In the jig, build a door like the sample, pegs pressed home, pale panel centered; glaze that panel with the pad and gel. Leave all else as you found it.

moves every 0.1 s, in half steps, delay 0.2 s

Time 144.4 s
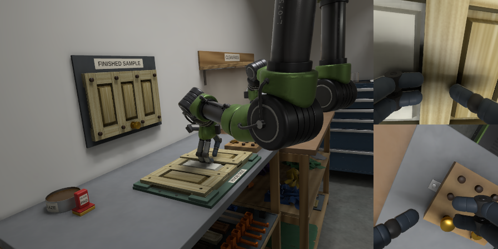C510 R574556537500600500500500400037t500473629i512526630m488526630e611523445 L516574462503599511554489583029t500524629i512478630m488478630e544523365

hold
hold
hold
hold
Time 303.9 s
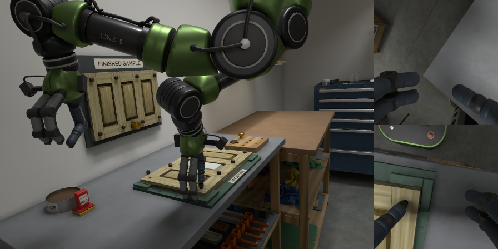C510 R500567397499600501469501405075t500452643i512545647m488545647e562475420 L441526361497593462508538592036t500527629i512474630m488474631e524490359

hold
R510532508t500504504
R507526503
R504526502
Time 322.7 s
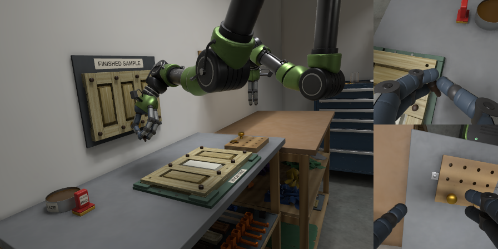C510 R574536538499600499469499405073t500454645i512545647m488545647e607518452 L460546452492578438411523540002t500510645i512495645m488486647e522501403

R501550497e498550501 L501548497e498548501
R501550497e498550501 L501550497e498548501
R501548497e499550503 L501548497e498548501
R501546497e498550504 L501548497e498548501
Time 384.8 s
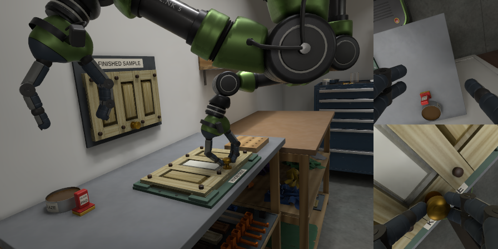C510 R525567440523597505595476522020t500482644i512519646m488519646e614493449 L454511353500600500419500442074t500546646i512455647m488455646e545493357

hold
Rt500520492i500483494m500482493
Rt500507498i500494498m500494498
Rt500499500i500501500m500501500
R503500501t500498500i500502500m500502500
Rt500497500i500503500m500503500
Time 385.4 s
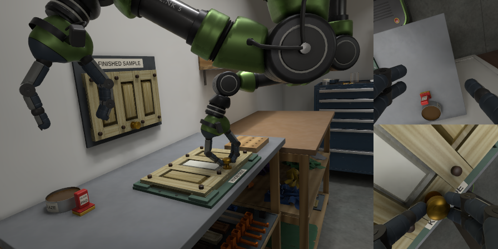C510 R526567440523597505595476521024t500480645i512520646m488521647e614493449 L454511353500600500419500442074t500546646i512455647m488455646e545493357

Ri500503500m500503500
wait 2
R502498499501496502500t500498500i500501500m500501500
R502498499501484502500t500497500i500501500
R503496498500462500500
R505496497500424500500t500498501
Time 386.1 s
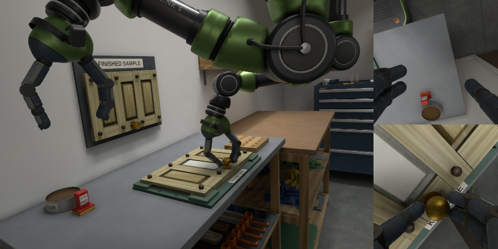C510 R526567440523597506595476522030t500477645i512524646m488524647e614493449 L454511353500600500419500442074t500546646i512455647m488455646e545493357

R505498497500388500500
R505498497498364501500
R505498497498356501500i500501500
R507498496497354499500
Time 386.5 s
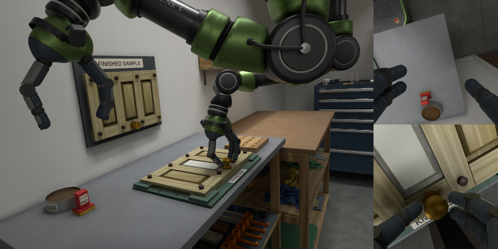C510 R526566440517597518566475571033t500474646i512524646m488525647e614493449 L454511353500600500419500442074t500546646i512455647m488455646e545493357

R507500496497354499500
R506500498497354499500
R506500501498356501500
R507498503500356500500
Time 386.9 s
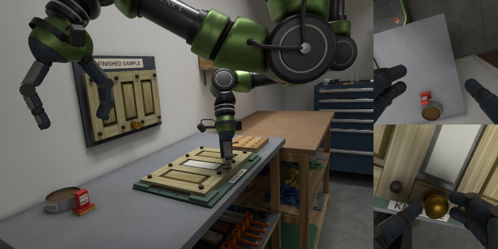C510 R527566440500597524498476597034t500474646i512525646m488525647e612493449 L454511353500600500419500442074t500546646i512455647m488455646e545493357

R507498503499356498500
R505498504499354498500
R503500505499354498500
R503500505499354498500
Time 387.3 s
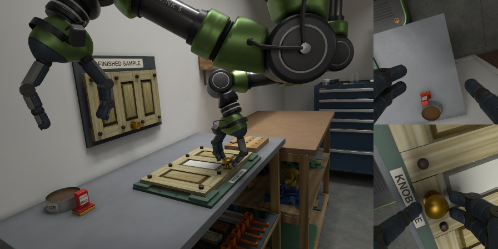C510 R527566440481597515424476561034t500474646i512525646m488525647e609493449 L454511353500600500419500442074t500546646i512455647m488455646e545493357

R503500505502354499500
R503498505502356499500
R501498504502356499500
R499498503502354499500
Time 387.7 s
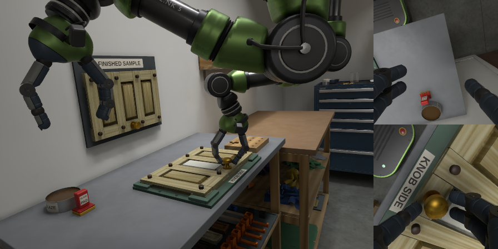C510 R527566441478597493408477469034t500474646i512525646m488525647e608493448 L453511353500600500419500442074t500546646i512455647m488455646e545493357

R498500504502354499500
R499500503502354499500
R498500501500354500500
R497498499500354500500
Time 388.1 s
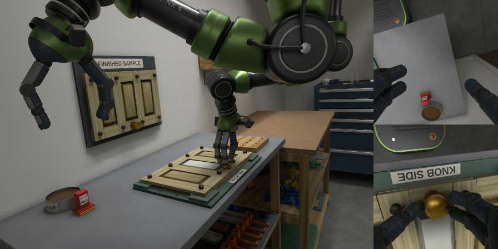C510 R526566441492597479464477409034t500474646i512525646m488525647e609493449 L454511353500600500419500442074t500546646i512455647m488455646e545493357

R497498499501354502500
R497498499501354502500
R499500498501356502500
R498500497501356502500
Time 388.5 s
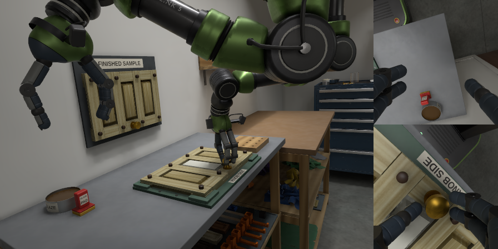C510 R526566441512597480548477415034t500474646i512525646m488525647e612493449 L454511353500600500419500442074t500546646i512455647m488455646e545493357

R499500496501360502500
R501498497499386503500
R502498499499422503500
R502498499499458503500
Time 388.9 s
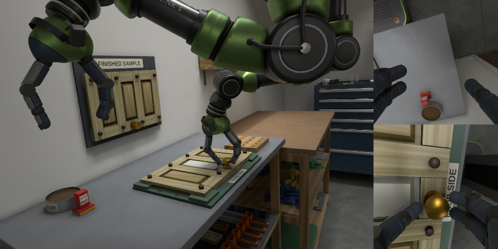C510 R526566440522597495595477478034t500474646i512525646m488525647e615493449 L454511353500600500419500442074t500546646i512455647m488455646e545493357

hold
hold
hold
hold
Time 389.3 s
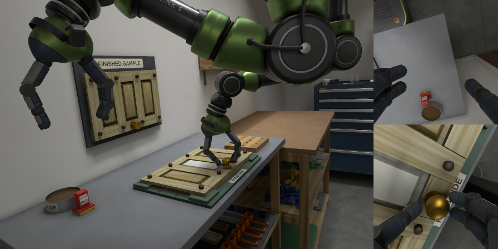C510 R526566440521598499598479496034t500474646i512525646m488525647e615493449 L454511353500600500419500442074t500546646i512455647m488455646e545493357

Rt500506500i500496500m500495500
hold
Rt500506500i500496500m500495500
Rt500506500i500496501m500495500
Rt500500499i500496501m500499500
Rt500500499i500499500
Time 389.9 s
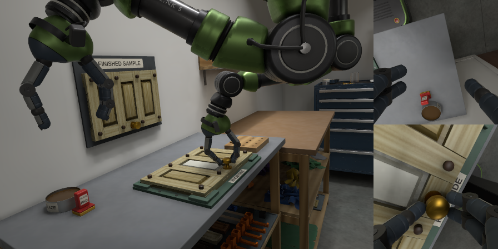C510 R526566440521598499598479496024t500479646i512521647m488521647e615493449 L454511353500600500419500441074t500546646i512455647m488455646e545493357

R503500501t500513495i500492497m500490497
Rt500524490i500485493m500482493
Rt500531485i500478491m500476490
Ri500479491
R503498501500508500500t500528486
R503500501500524500500i500479491m500476490
R502502503500556500500
R505502504499596498500
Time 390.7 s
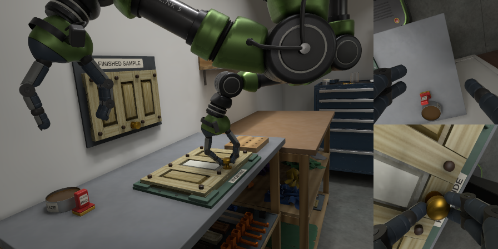C510 R525566440521598498597479493020t500482645i512519646m488519647e615493449 L453511353500600500419500441074t500546646i512455647m488455646e545493357

R506500506500626500500
R506500506502642499500
R508500504502646499500
R508500502502646499500
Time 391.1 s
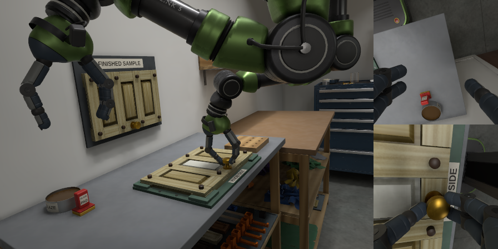C510 R526567441517598486578478442020t500482644i512519646m488520647e614493449 L454511353500600500419500442074t500546646i512455647m488455646e545493357

R508500502500646500500
R507500500500646500500
R506500498500646500500
R508500497501646497500
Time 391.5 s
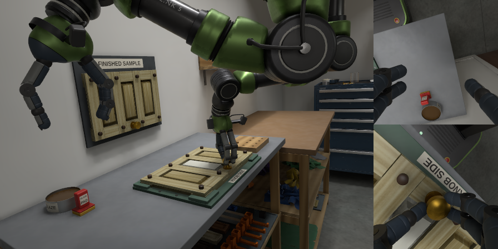C510 R526567441503598478515478404020t500482644i512519646m488519647e612493449 L454511353500600500419500442074t500546646i512455647m488455646e545493357

R505500497499646498500
R504500495499646498500
R504500495499630498500
R502500496499602498500
